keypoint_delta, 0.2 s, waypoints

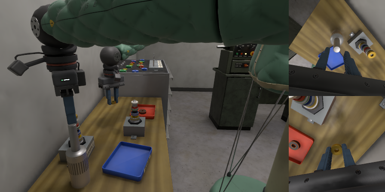R -148 294 738, -1 100 0, -76 -1 -65, 26. L -187 194 388, 0 100 1, -46 0 89, 36. Camera 414, 0 34 94, 100 -1 0

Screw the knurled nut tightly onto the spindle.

R524458483482499486524500514 L500500500
